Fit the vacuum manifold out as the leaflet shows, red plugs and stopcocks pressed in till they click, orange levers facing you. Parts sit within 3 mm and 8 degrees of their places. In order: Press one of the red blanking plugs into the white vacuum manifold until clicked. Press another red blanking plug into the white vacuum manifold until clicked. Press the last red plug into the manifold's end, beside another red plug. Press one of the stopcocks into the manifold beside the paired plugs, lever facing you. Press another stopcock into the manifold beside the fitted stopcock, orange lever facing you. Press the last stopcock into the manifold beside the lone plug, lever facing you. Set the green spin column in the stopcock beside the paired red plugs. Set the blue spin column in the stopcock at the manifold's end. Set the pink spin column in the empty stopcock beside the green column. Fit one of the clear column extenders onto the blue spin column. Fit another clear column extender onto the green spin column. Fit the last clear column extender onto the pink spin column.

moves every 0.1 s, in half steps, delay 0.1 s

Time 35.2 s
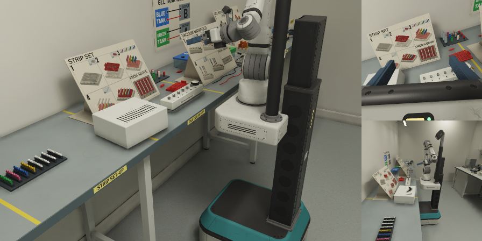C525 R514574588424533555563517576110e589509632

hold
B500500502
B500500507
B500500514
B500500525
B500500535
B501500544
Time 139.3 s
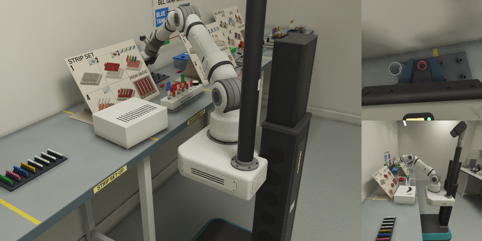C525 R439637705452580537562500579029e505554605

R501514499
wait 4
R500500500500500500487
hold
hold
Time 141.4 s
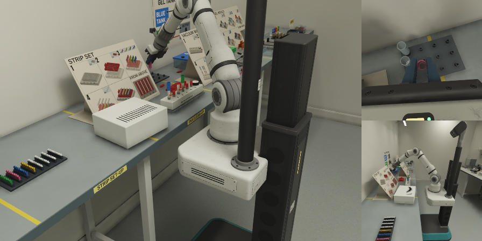C525 R455622691455576546572501569019e514534592

R558482388505534507500
R550490381503536506500
R549494380502540504500
R547494379501544501500
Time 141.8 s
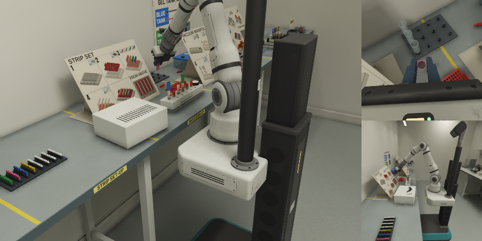C525 R467618667464572559587503549019e521518571

R547496379500546500500
R550496378494548497500
R550492378493550496500
R550490376493552496500
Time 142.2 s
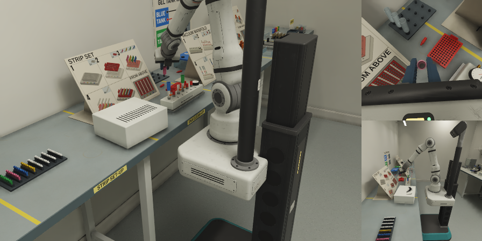C525 R478616641486573567599504516019e526510550

R546488377490550496500
R542488387489546498500
R537488402489540498500
R526492426491530498500
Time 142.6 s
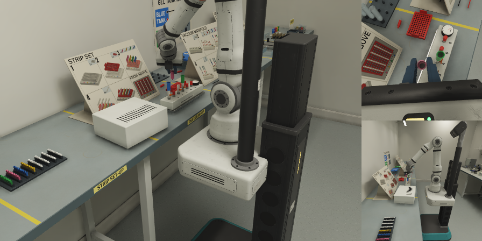C525 R488614616511577562598501481019e534507535

R515494454493520499500
R506498478497512500500
hold
hold
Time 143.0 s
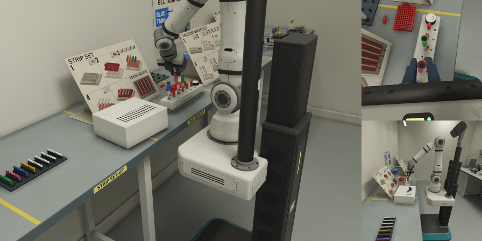C525 R492613607519579558595500469019e539507530

hold
hold
R504502517
R509508532
